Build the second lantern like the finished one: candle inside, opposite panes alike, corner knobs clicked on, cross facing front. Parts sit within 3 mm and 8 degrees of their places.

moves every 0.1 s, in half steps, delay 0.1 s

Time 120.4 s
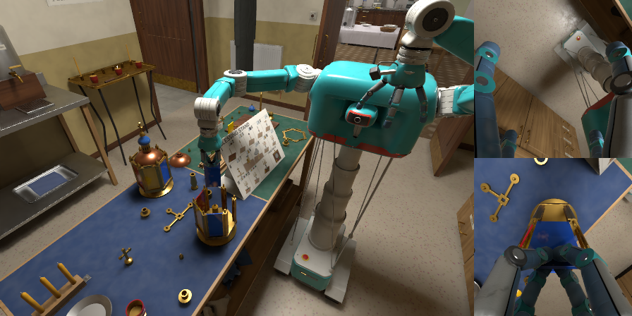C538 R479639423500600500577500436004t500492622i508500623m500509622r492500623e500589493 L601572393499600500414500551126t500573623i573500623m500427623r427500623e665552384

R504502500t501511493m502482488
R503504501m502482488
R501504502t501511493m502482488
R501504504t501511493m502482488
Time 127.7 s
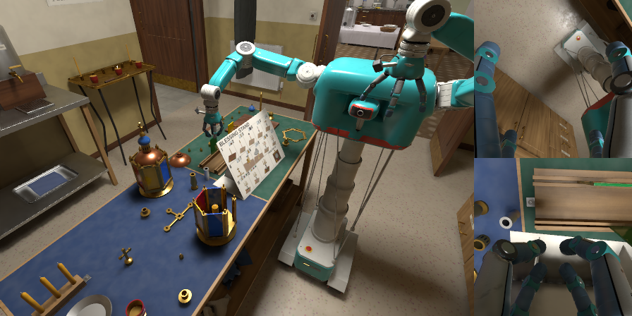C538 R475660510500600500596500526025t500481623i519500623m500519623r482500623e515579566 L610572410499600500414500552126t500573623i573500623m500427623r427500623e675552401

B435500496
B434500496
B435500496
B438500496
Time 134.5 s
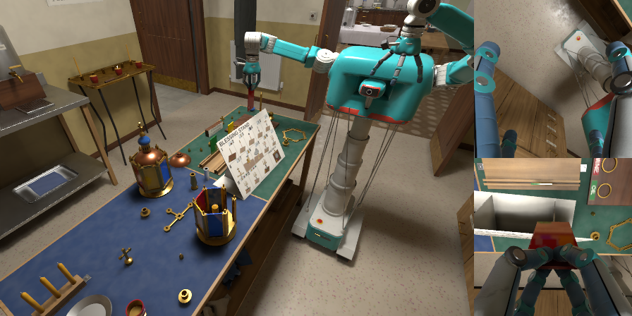C538 R522612535500600499597500525004t500492622i508500623m500509622r491500623e542578600 L640572462499600500415500553126t500573623i573500623m500427623r427500623e704552451

R532498400500496500500e486510403
R531500398e496498405
R531500398501496502500e504488411
R532502400e509492407
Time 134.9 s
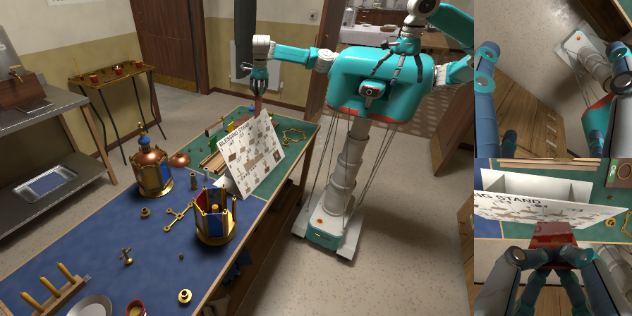C538 R529612513500600500596500527004t500492622i508500623m500509622r491500623e541578579 L640572462499600500415500553126t500573623i573500623m500427623r427500623e704552451

R530506400e515502404
R530516400498498501500e520506407
R530522405498496501500e524514407
R526536417e525520420
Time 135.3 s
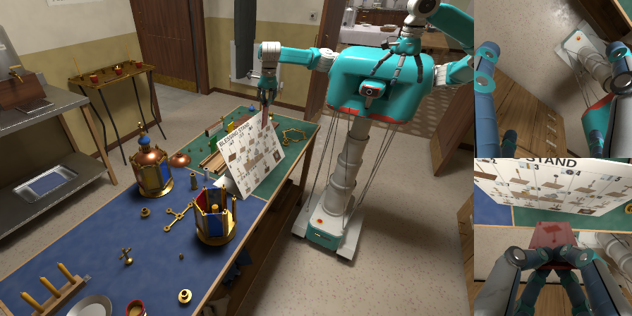C538 R536616491499600500596501529004t500492622i508500623m500509622r491500623e545580559 L640572462499600500415500553126t500573623i573500623m500427623r427500623e704552451

R522548434500498500500
R513546461
R507536484
R502518499
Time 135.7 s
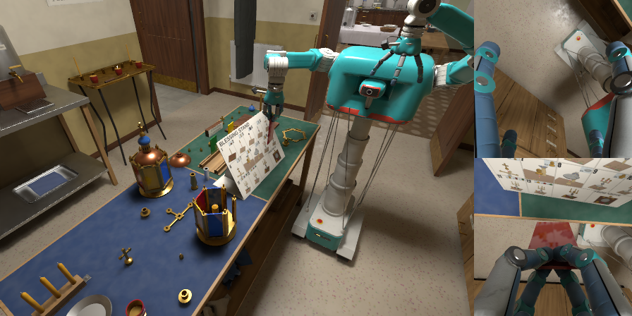C538 R540625479500600501595500531004t500492622i508500623m500509622r491500623e549583550 L640572462499600500415500553126t500573623i573500623m500427623r427500623e704552451

hold
hold
hold
hold
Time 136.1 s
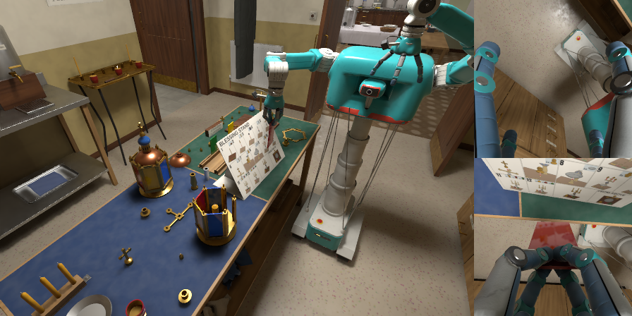C538 R540627478499600500595500531004t500492622i508500623m500509622r491500623e549585550 L640572462499600500415500553126t500573623i573500623m500427623r427500623e704552451

hold
hold
hold
R503496501 B502500499
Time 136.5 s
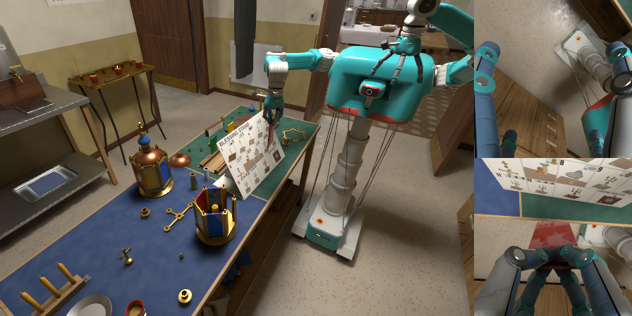C538 R540627479499600500595500531004t500492622i508500623m500509622r491500623e549585550 L640572462499600500415500553126t500573623i573500623m500427623r427500623e704552451

B510500500
B520500500
B530500501
B539500502
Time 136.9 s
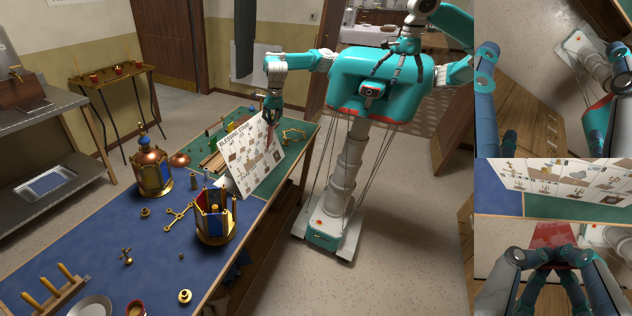C538 R537627474499600500595501531004t500492622i508500623m500509622r491500623e544585543 L637572457499600499416500554126t500573623i573500623m500427623r427500623e700552444

B548500503
B555500504
B561501505
B565501506
